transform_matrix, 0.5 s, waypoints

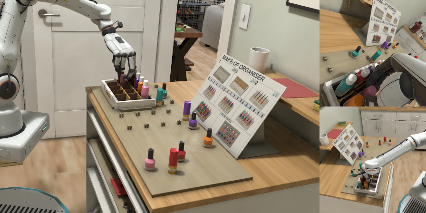R 469 375 105, 1 -1 -100, 82 -57 2, 19, tips 21 46 176, 33 85 178, 9 87 178, -15 61 80, -31 59 72. Camera 702 -1221 668, -3 92 -40, 99 7 8
matrix: 0.567 0.824 0.011 0.469 0.824 -0.567 -0.011 0.375 -0.003 0.015 -1.000 0.105; gripper: 0.019; thumb: 0.021 0.046 0.176; index: 0.033 0.085 0.178; middle: 0.009 0.087 0.178; ring: -0.015 0.061 0.080; little: -0.031 0.059 0.072

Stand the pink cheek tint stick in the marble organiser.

matrix: 0.572 0.820 0.020 0.470 0.820 -0.572 -0.012 0.375 0.001 0.023 -1.000 0.107; gripper: 0.026; thumb: 0.021 0.043 0.176; index: 0.034 0.088 0.178; middle: 0.009 0.092 0.178; little: -0.030 0.059 0.072
